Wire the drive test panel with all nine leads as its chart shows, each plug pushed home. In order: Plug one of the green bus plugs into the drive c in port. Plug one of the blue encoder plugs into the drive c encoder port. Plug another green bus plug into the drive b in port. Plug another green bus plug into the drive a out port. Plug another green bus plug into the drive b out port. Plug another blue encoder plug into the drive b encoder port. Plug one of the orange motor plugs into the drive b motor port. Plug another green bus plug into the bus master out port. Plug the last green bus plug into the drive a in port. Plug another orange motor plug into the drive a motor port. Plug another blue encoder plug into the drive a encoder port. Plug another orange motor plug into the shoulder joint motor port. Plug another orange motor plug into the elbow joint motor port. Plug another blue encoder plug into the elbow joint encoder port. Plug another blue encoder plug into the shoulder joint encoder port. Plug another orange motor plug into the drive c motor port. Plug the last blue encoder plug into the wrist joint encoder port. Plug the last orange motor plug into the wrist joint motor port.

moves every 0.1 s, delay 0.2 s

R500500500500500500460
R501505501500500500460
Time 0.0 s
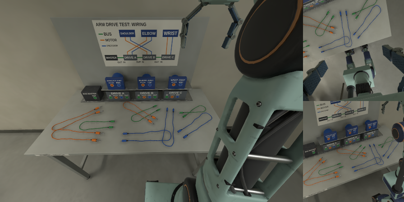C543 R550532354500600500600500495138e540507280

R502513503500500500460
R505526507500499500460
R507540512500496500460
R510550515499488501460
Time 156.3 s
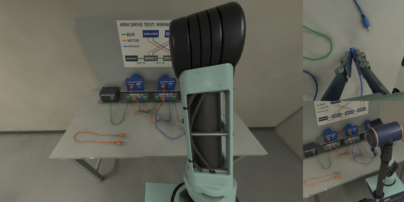C543 R566651349524596514549501413012e522515296

R461455505498492500500
R453461509498488500500
R448469513498485501500
R445475517499483502500
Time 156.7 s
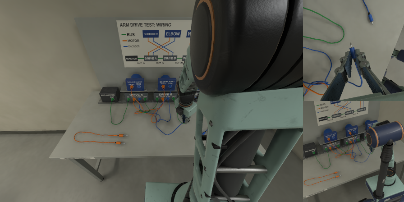C543 R551630351523596515557500418012e524507275

R444481521499482501500
R443485524499480501500
R444489529499479501500
R447491532500479502500
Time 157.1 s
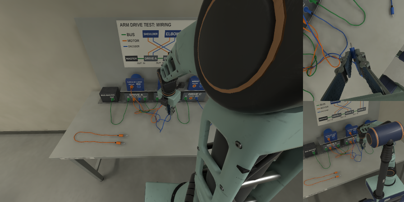C543 R528620359517597519576499435012e524506271

R448494535501479501500
R450496537502479501500e473514522
R452499541502480501500
R456500545502481501500
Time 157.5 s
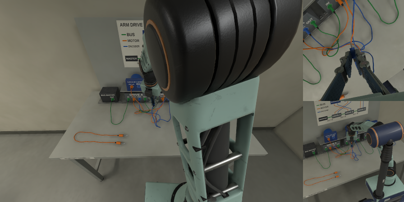C543 R504616373510597522593500462012e514510278

R461502549502482500500
R465503551503483500500
R472506551503487501500
R480507548503491501500
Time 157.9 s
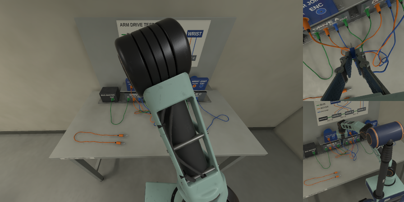C543 R486617393503597525599499490012e503519292

R490507537502495501500
R496505523
R500502511
hold
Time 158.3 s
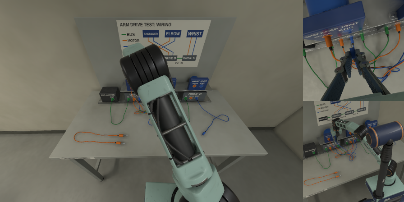C543 R478620411500596527600500502012e499531307

hold
hold
R500500501
hold
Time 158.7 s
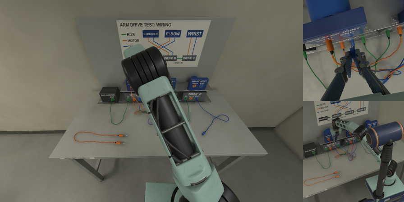C543 R478620412499596528600501502012e499533309

R500499504
R500498510500500499500
R500498513
R500499512
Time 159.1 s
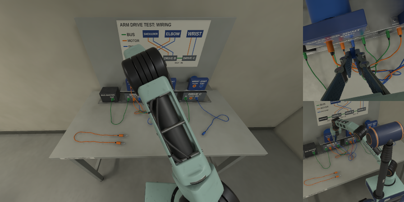C543 R478620414499596528600500501012e499534310

R500500509
R500500507
R500500505
hold
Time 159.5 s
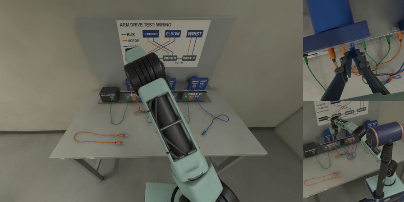C543 R478619418500596528600500501012e499538315

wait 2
R500500505
R500500507
R500500507
R500500507
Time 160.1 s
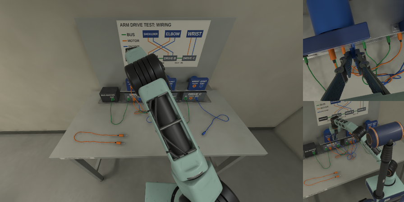C543 R478619419500596528600500501012e499539316

R500500509
R500500510
R500500511
R500500510
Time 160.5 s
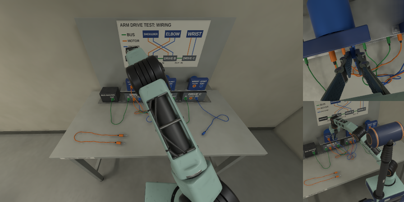C543 R478619420500596527600499501012e499541318

hold
R500500507
R500500504
R500500500
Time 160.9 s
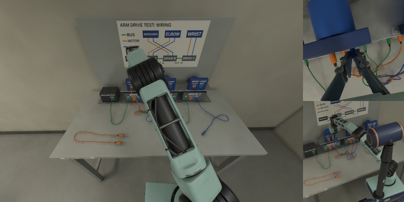C543 R478619422500597526600499501012e499542319

R500500499
hold
hold
R501500500500500500510
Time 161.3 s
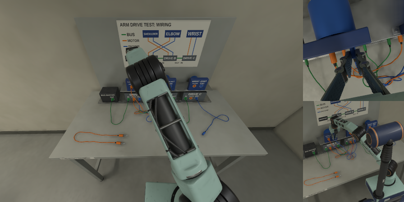C543 R478619421500596528600500502012e499540317

hold
hold
hold
R499499499500500500503
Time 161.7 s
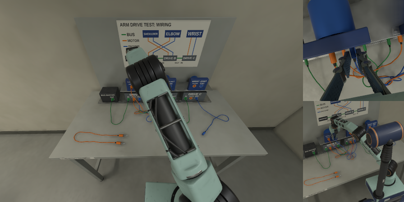C543 R478619421500596528600500502022e499540317

R499495493
R499490485499501500500
R495485470499505500500
R490484455498510501500
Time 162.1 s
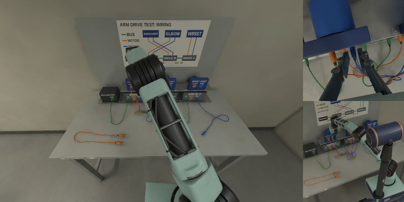C543 R478619419500596528600500502025e499538315

R484489444497520501500e486477459
R482497441496529501500e480485461
R478506441495535501500
R477511442496540500500
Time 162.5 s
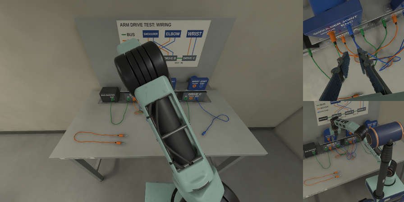C543 R474613402503597526599501485025e496528301

R476517442497543499500
R476521444498543498500
R477527447499542496500
R478532450500541495500
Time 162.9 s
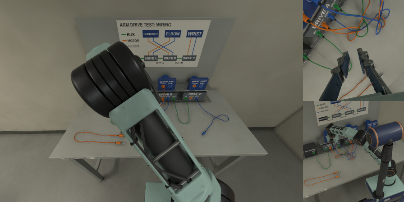C543 R464617376514598516574500433025e487526286

R479539454502538495500
R482543460503532495500e469528483
R486546468502523496500e472529488
R490546478501515498500
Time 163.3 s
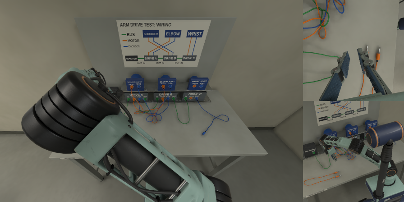C543 R454631354526596504522498402025e473534277

R495537488501508499500
R498523495500502500500
R499510499
hold
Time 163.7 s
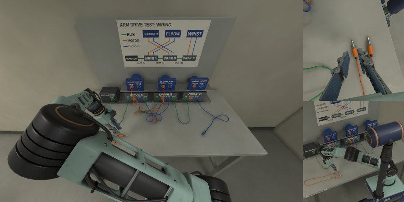C543 R450650344532595499496500400025e464545274

R500500500
hold
R500501500
R499508501
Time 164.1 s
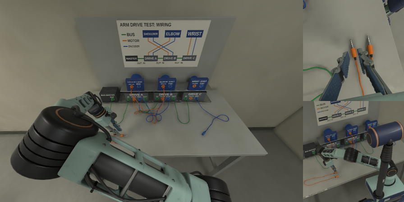C543 R449652344531595499497500400025e463546274

R498516501
R499518501
R500515500
R500511500
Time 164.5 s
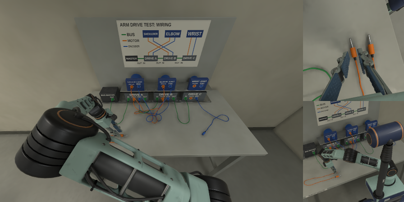C543 R449657344531595499497500400025e462548275

R500508500500500500475
R500505500
hold
hold
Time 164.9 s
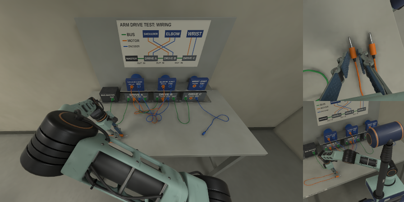C543 R449662344532595499497500400023e461551276

hold
hold
hold
R505494500
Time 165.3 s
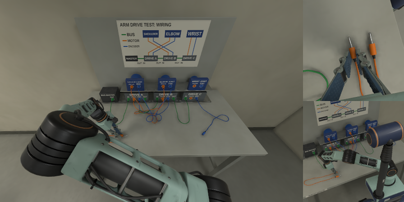C543 R449662344531595499497500400015e461551276

R512486500
R526478500
R540474500500500499500
R550474501
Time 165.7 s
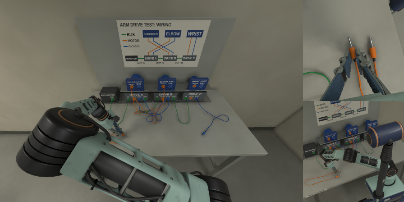C543 R453658344531595499497500400015e462549275

R556478501
R559482501e522475497
R560484502e521478499
R560487503
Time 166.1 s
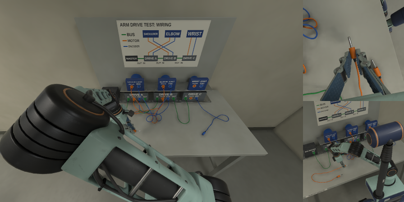C543 R475647344531595499497500400015e472535273

R561489504
R561491506
R560492507
R560493510
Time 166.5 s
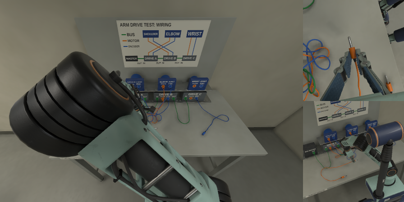C543 R502642346531595499497500400015e482525274

R560495512500499499500
R560496514499493500500
R559497516499486502500
R558498519498479504500
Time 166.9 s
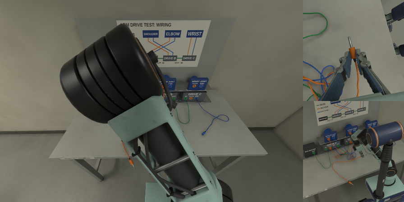C543 R529640350531595499499500400015e492520281

R555500522498473504500
R552501525499469504500
R548502527500467504500
R545503531501464503500
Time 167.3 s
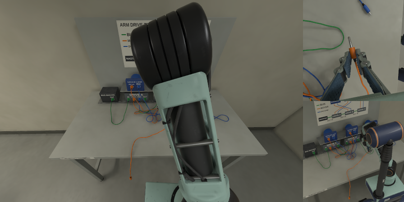C543 R554639359524597506533497406015e509516290

R542504534502463502500
R539506537502462501500
R537508543503460500500
R533511550505461499500e547520526
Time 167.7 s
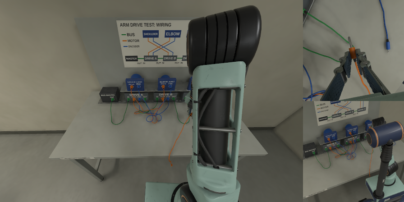C543 R573641373514598517577500436015e530516300

R528513553506464498500e543525526
R521515553506472498500e537529527
R514516551505482499500
R507516542503491499500
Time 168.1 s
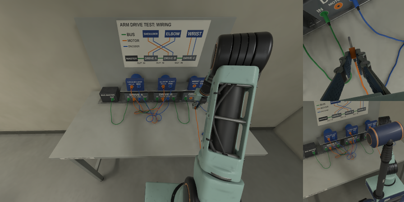C543 R587646394503596527599501487015e550525312

R502514528
R499509515
R498504505501500500500
hold
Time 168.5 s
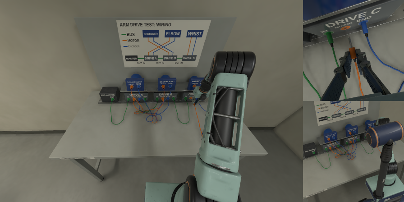C543 R591652409500595530600500499015e558537322

R499500500
hold
hold
R500500506499499500500
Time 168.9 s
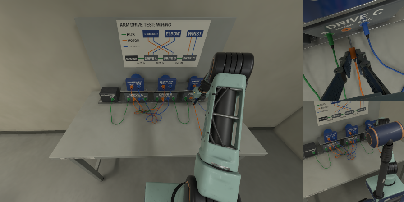C543 R590652410500595531600500499015e558538323

R499499513499498500500
R499499515
R499500513
R500500512
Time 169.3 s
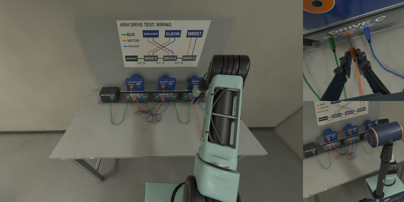C543 R590652414499595530600501501015e558540324

R500500512
R500500510
R500500510
R499500509
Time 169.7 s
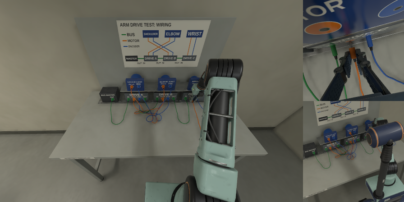C543 R590652419499596529600500501015e558544328

R499500509
R499500511
R499500512
R499500514
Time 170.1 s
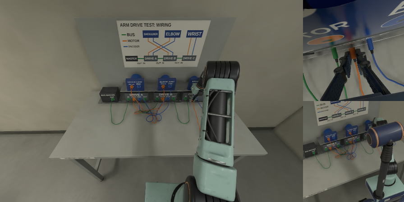C543 R590652421499596528600501501015e558546329

R499499512
R499499509
hold
R499500504
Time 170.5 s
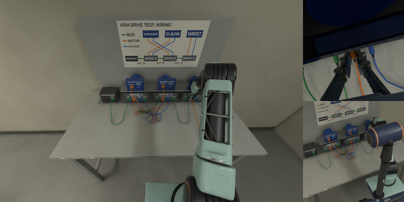C543 R590652423499596528600501501015e558548331

R499500500
hold
R499499500
hold
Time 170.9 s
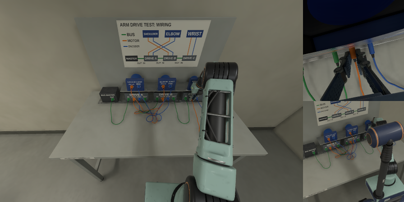C543 R590652423500595530600500501015e558547330

hold
hold
hold
hold
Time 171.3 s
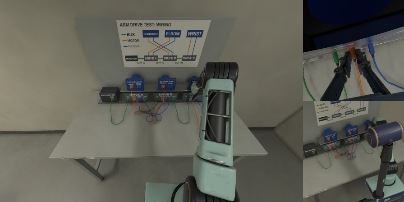C543 R590652422500595530600500501015e558547330

hold
hold
hold
hold
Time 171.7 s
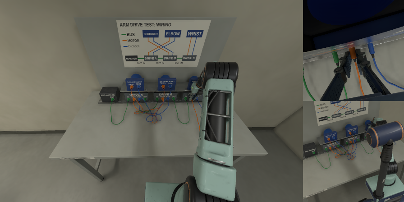C543 R590652422500595530600500501015e558547330

hold
hold
hold
hold
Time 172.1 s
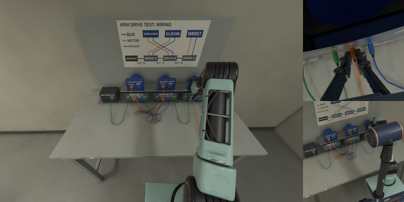C543 R590652422500595530600500501015e558547330

hold
hold
hold
hold
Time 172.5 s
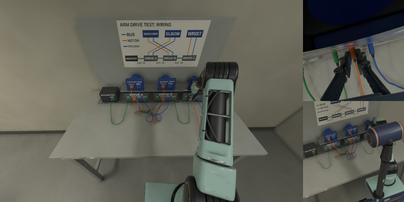C543 R590652422500595530600500501015e558547330

hold
hold
hold
hold
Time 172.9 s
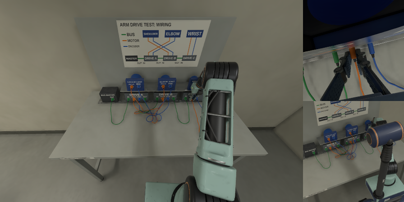C543 R590652422500595530600500501015e558547330

hold
hold
hold
hold
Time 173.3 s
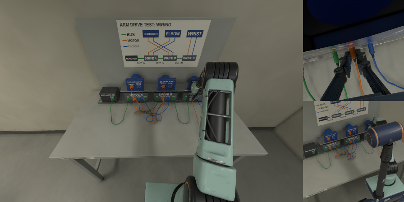C543 R590652422500595530600500501015e558547330

hold
hold
hold
hold
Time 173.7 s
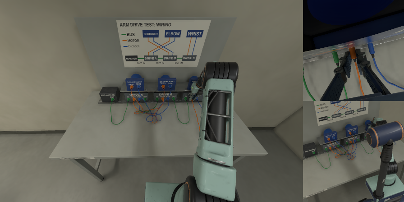C543 R590652422500595530600500501015e558547330

hold
hold
hold
hold
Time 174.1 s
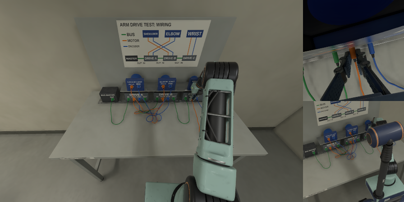C543 R590652422500595530600500501015e558547330

hold
R500500500500499500510
hold
hold
hold
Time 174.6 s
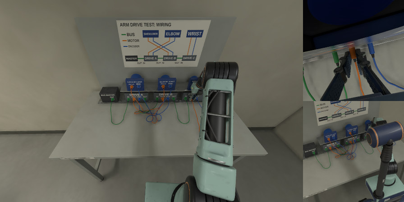C543 R590652423500595530600500501017e558547330

R500499499500500500497
R500495494
R499490488
R496483475499494499500
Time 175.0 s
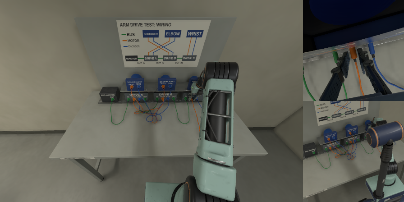C543 R590652422499595530600500502024e558547330

R492477464497485498500
R489478458495474496500
R486482457492464494500
R485487460492459495500
